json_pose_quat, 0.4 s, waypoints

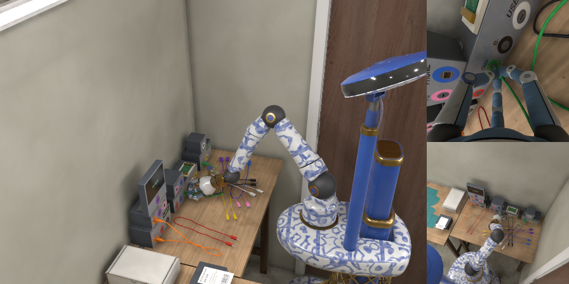R 646 -101 875, 81 -12 -57, -56 10 -82, 2, tips 0 -5 144, 10 4 146, -11 5 146. Base. Camera 140 1453 2189, 20 -82 -54, -98 -21 -4
{"arm": {"position": [0.646, -0.101, 0.875], "rotation": [0.306, -0.572, 0.677, -0.348], "gripper": 0.002, "thumb": [0.000, -0.005, 0.144], "index": [0.010, 0.004, 0.146], "middle": [-0.011, 0.005, 0.146]}, "base": [0.000, 0.000, 0.000]}

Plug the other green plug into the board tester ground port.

{"arm": {"position": [0.650, -0.102, 0.874], "rotation": [0.307, -0.570, 0.677, -0.349], "gripper": 0.006, "thumb": [0.000, -0.003, 0.143], "index": [-0.015, -0.002, 0.130], "middle": [0.015, -0.001, 0.129]}}
